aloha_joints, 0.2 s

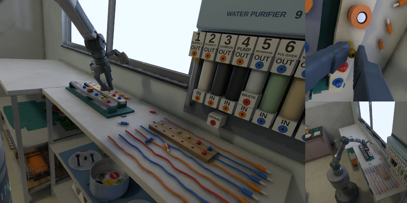R joints -41 37 93 -20 31 130, 567 411 922, 37 9 -92, 88 27 38, 12. Torso joints 134. Base. Camera 292 -493 1197, 50 80 -33, 87 -48 15
[-0.719, 0.639, 1.627, -0.347, 0.546, 2.268, 0.14, 0.134, 0.000, 0.000, 0.000]

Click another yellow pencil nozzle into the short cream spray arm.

[-0.714, 0.646, 1.626, -0.324, 0.540, 2.249, 0.09, 0.134, 0.000, 0.000, 0.000]
